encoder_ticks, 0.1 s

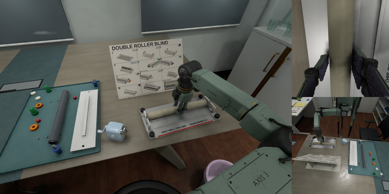R joints 69 90 -89 103 -91 87 104, 723 -151 785, 7 2 -100, -94 -33 -7, 42. Torso joints 611. Base. Head 2 45. Camera 238 3 1343, 71 2 -70, 3 -100 0
2836,3066,1030,3215,1007,3035,3234,42,611,0,0,2048,2068,2557

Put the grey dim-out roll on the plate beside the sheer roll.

2838,3074,1038,3218,1016,3041,3235,52,611,0,0,2048,2070,2557
